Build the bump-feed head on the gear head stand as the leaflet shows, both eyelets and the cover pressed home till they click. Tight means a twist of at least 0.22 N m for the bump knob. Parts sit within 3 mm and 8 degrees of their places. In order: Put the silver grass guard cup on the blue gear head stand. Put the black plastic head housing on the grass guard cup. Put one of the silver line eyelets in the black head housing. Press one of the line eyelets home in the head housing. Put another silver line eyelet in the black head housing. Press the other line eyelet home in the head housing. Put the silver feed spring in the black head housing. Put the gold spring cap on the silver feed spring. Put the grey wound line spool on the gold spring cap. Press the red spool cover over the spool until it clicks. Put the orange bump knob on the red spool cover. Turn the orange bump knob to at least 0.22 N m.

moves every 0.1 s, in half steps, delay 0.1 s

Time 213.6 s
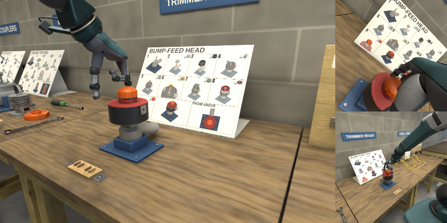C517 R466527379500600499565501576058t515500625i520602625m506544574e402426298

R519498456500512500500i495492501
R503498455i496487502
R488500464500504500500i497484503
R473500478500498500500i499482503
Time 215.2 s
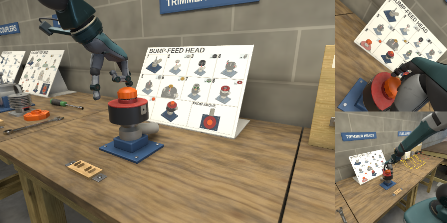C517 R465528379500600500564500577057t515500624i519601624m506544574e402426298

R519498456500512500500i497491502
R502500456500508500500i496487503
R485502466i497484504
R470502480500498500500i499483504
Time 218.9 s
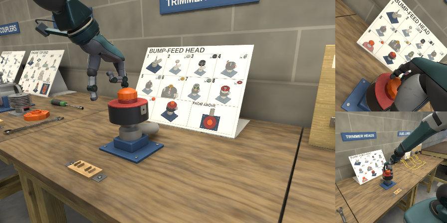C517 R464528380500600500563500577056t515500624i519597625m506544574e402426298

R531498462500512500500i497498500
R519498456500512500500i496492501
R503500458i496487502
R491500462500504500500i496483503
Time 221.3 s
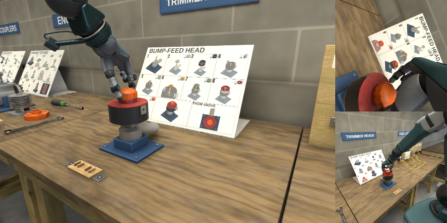C517 R472529384529595491529500596040t515509625i517584626m506544575e406427303

R500498500500500500500
hold
R500500500t500504500i500496500
hold
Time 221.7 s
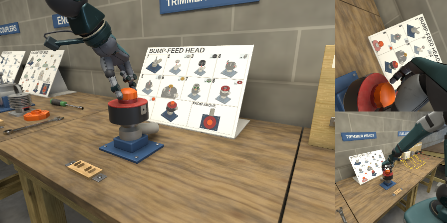C517 R472529384529595491529500596040t515509625i515584626m506544575e406427303

Rt500504500
Rt500504500i500495500
Ri500495500
Rt500503500i500495500
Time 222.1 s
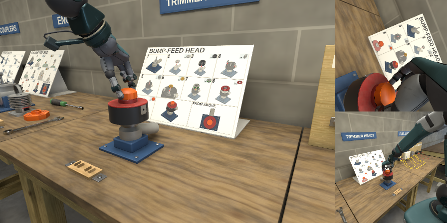C517 R472529384529595491529500596034t515513625i515580626m506544575e406427303

Rt500499500i500494500
Ri500494500
Rt500505499i500494499m500500499
Rt501519497i502483496m500500497
Rt502530493i503472491
Rt503533492i505468489m500500497
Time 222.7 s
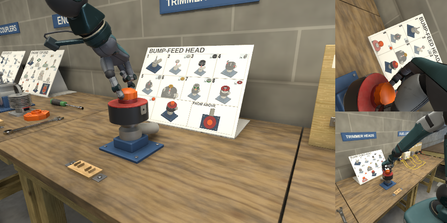C517 R472529384529595491529500596029t515515624i515574626m506544574e406427303

Rt503534491i505467488m500500497
Rm500500497
Rm500500497
Rm500500497
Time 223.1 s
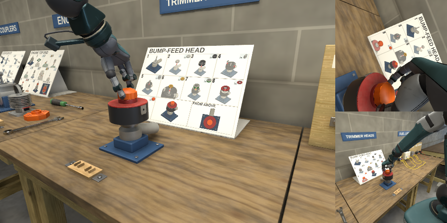C517 R472529384529595491529500596027t514516624i520572625m506544570e406427303

Rt506534490m500500497
hold
R500500500500508507500t507534490m500500497
R502498499504518515500
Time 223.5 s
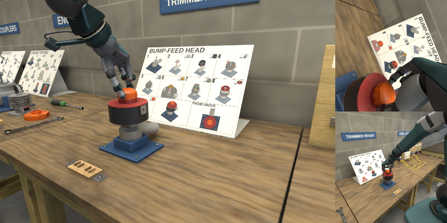C517 R472529384529595491529500596027t513516624i520572625m506544566e406427303

R502498499505522516500t509534490m500500497
R502498499506524515500
R502498499508524517500
R502500499506522515500
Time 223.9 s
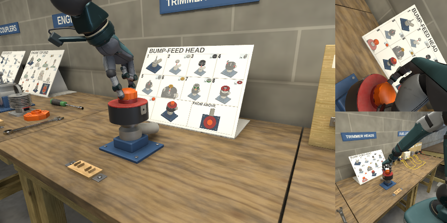C517 R472529384518598492543499590027t513516624i520572625m506544563e407428304

R500500500504514509500t510534490m500501500
hold
hold
R498498501503510508500t511534490
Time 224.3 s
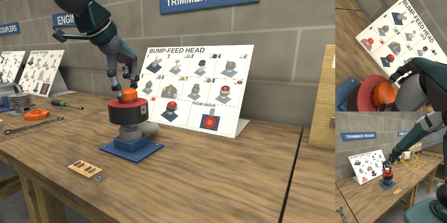C517 R473529383511599494552499586027t513516624i520572625m506545563e407428304

R500498500507520512500
R500500500510524513500
R497500500510524513500
R497498500510524513500
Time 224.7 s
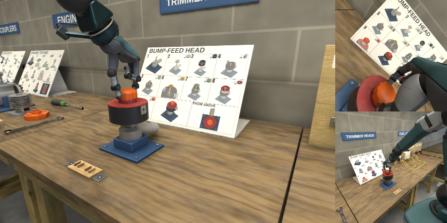C517 R473529383505600496559500581027t515516624i520572625m506545563e407428304

R497498500511522512500t510534490
R497498500508514507500
hold
hold
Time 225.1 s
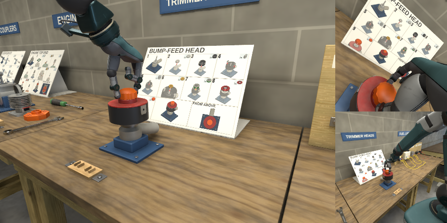C517 R473529383497600503571500570027t516517624i520573626m506545563e407428304

hold
R497498502506510505500
R496498501512520509500t509534490
R497498500513522510500
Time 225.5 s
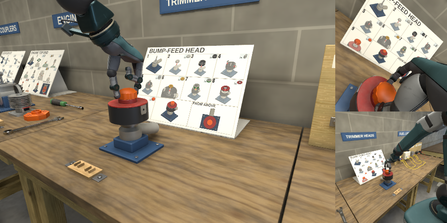C517 R473529383496600505573500568027t517516624i520573626m506545563e407428304

R497498500513522510500
R497498500514524509500
R497498500514522509500
R496498501509514506500
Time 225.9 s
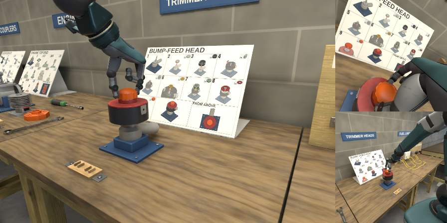C517 R473529383490598515583500556027t518516624i520573626m506545563e407428303

hold
R495498504503502500500
hold
hold
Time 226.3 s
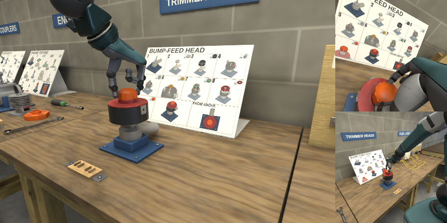C517 R473529382488597519586500550027t519516624i520573626m506545563e407427302

R495498504508510504500t509534490
R496498501515518506500
R496498501519522508500
R496498501519522508500
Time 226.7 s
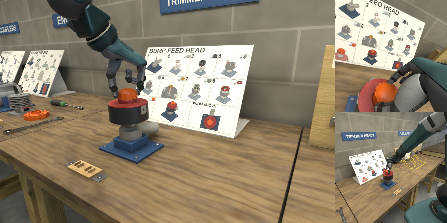C517 R473529382488596525589500545027t519516624i520573626m506545563e406427302

R494498499520522507500
R494498499520522507500
R496498501514514505500
hold
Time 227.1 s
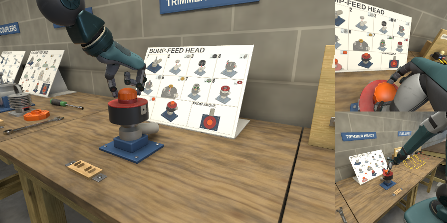C517 R473529382488591539595500530027t520517624i520573626m506545563e405427301

hold
R497496502511510502500
R496498501521518504500
R494498499526522505500
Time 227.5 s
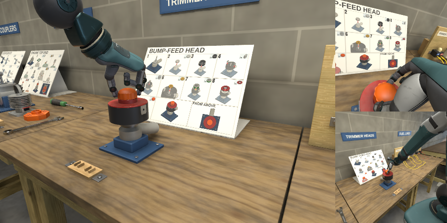C517 R473530382488589543597500526027t520517624i520573626m506545563e405427300

R496498498528522504500
R496498498530520503500
R496498498530518503500
R496498501520512503500
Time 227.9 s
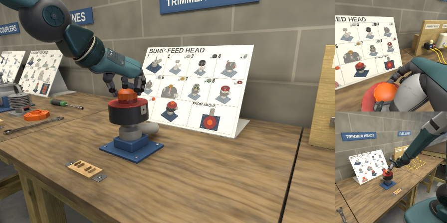C517 R473530382493579561599500511027t520517624i520573626m506545563e405427300

R497496502
hold
hold
Rt503517497i498482496
Rt500501500i500499500
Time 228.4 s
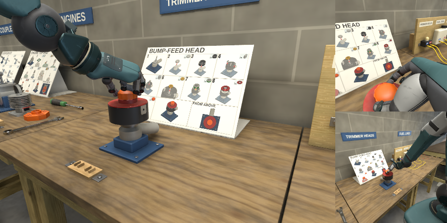C517 R473530382496574567600500506027t521517624i520573626m506545563e406427301

Rt500498500i501502500
Rt501496500i502504500
Rt500489500i501510500m500499503
Rt497490500i498512500m500500506
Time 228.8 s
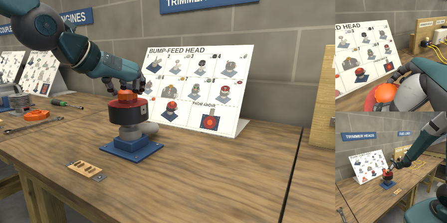C517 R473529382496574567600500506032t520514625i520577626m506545563e405427301

Rt496495500i496507500m500500506
Rm500500506
Rt497502500m500499505
Rm500499505
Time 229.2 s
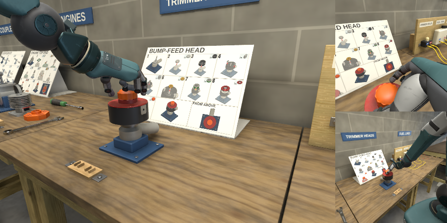C517 R472529382496574568600500506043t517507625i516586626m506544570e405427301

hold
Ri499499500
hold
Rt500492500i499507500
hold
R499498498495496496500i500507499
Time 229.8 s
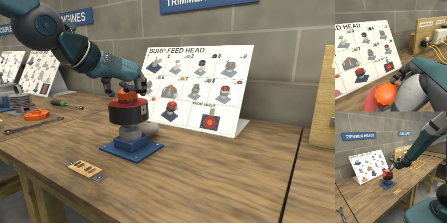C517 R472529382496574568600500506043t515507625i515587626m506543574e405427301

R499496496484488492500
R498496494476482488500
R498496494473478488500
R498496494473478488500
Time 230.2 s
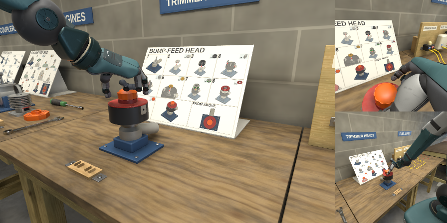C517 R472529381495578562599497512053t515500625i515593625m506543574e404427299

R498496494474478489500
R497496492474478489500
R498496494474476489500
R496498495476476491500
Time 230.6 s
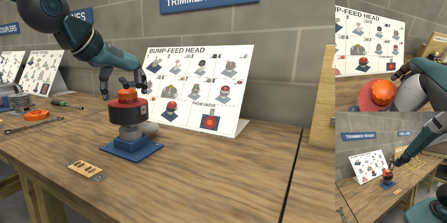C517 R472529379494590543595492531053t515500625i515593625m506543574e403426298

R496498495476476491500
R495498494476474491500
R495496494476474491500
R496496495477474492500
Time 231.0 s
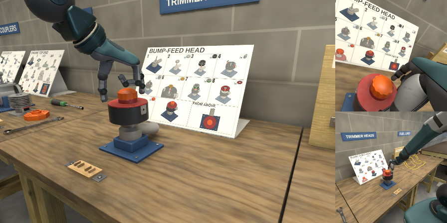C517 R471529377495597525587492549053t515500625i515593625m506543574e402426297

R498498494477474492500
R498498494478474491500
R495498494478472491500
R493500488484480495500i500498501
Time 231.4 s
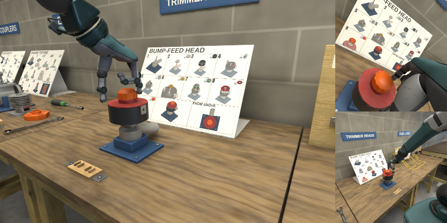C517 R471528375498600508576497565054t515500625i515595625m506543574e402426297

R493502478490492497500
R487502472i501494502
R478500477i502492502
R467500490500498500500i502490502
